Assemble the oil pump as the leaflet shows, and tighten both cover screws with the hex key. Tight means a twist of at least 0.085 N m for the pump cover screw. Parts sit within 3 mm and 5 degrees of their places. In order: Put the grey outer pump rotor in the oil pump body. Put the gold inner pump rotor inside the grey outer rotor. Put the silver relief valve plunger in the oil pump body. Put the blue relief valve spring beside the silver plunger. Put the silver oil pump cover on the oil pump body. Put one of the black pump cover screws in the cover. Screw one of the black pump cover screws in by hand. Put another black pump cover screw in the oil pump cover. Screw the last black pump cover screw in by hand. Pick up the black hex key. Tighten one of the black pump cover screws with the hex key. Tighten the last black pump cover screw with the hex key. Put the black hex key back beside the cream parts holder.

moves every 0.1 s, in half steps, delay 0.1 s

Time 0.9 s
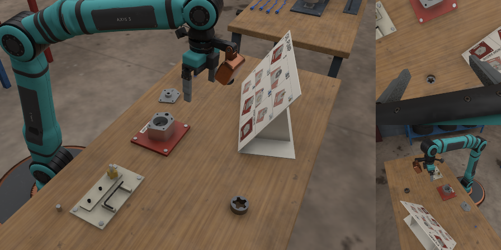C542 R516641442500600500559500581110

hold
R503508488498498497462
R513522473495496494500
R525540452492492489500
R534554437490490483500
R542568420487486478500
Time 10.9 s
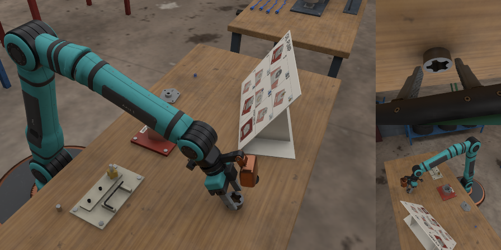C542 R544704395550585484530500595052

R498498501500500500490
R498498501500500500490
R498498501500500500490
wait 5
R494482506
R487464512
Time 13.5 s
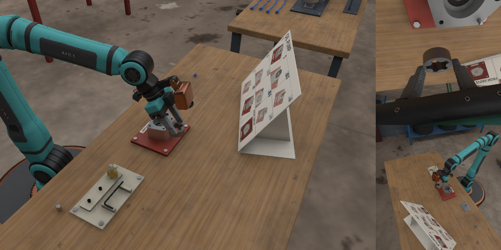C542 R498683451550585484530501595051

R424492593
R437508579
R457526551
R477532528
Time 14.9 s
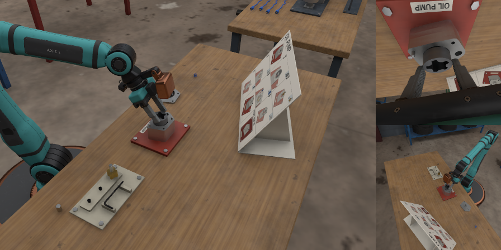C542 R485687468550585484530500595051

R498520501
R496518501
hold
hold
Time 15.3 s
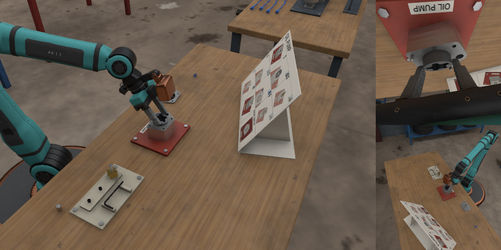C542 R486690468551584484530500595052

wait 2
R494500502
R494492502
R494486502
R494478502
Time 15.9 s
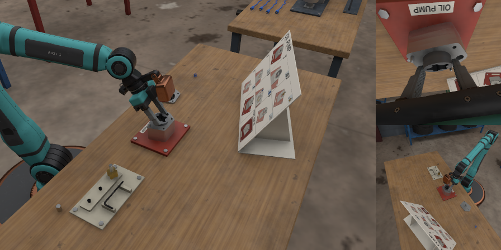C542 R486690468551584484530500595051

hold
hold
hold
hold
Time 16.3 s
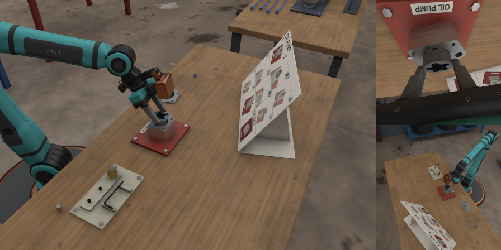C542 R485688468550585484530500595051

hold
R499496503499500498500
R499496503498500494500
R499496503498500492500
R498496501497502490500
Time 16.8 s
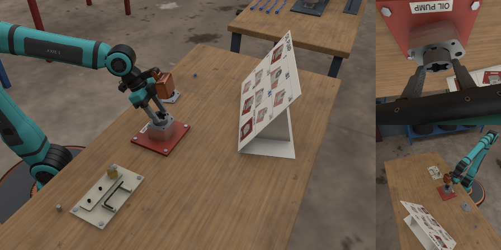C542 R485688468551584484530500595051

R498498501495502491500
R498498501495502491500
R496498501495502491500
R496496501497502490500
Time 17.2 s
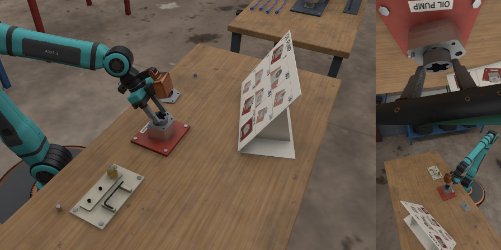C542 R485688468555582482531501595051

R498496501497502490500
R498498501498500492500
R498504501496500495500
R498508501
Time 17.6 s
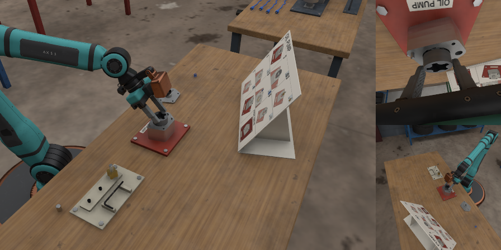C542 R485688468558579480531501595051

hold
hold
R499500503
hold
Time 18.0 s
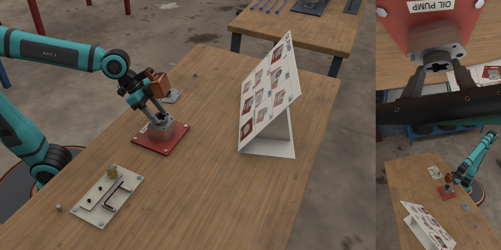C542 R485689468559578479531502595051

hold
hold
R498504501
R498512501
R498512501
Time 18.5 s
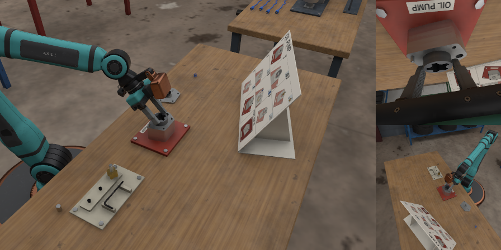C542 R485689468559578479531502595051

hold
hold
hold
hold
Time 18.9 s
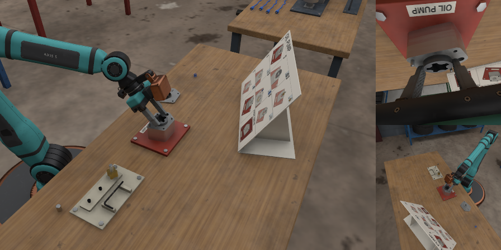C542 R485691468559578479531502595051

R498500501500500500510
hold
hold
hold
hold
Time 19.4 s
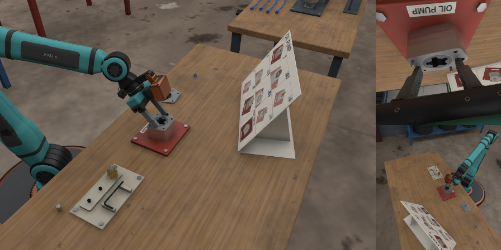C542 R485691468559578479531502595061

hold
R496480499500502500478
R491464492500504500500
R478452472501510502500
R462452445501518504500
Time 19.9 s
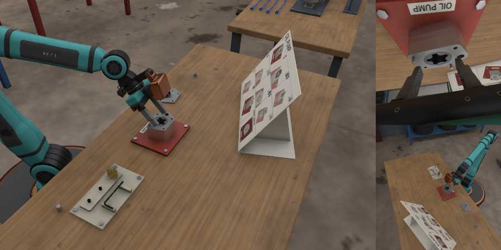C542 R484688467559578479532501595061

R443462416505528507500
R427472397505536509500
R419480384506542510500
R413484378505544511500
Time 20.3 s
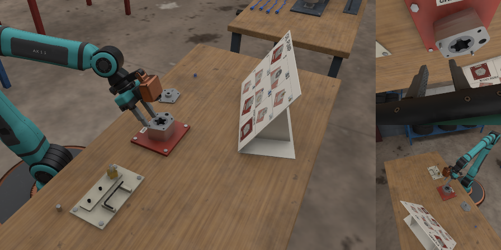C542 R476683455553581473545500589039

R411486375506544511500
R413488375506544510500
R413490377507544510500
R417496382506542508500
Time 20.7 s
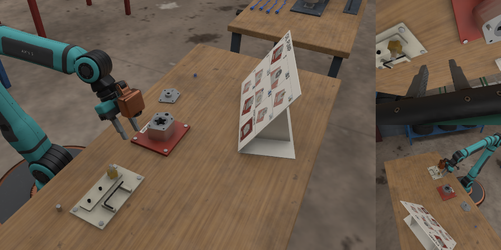C542 R463681436541584466565499576039

R426506397507538507500
R438518415504532507500
R457528443503522506500
R476534467
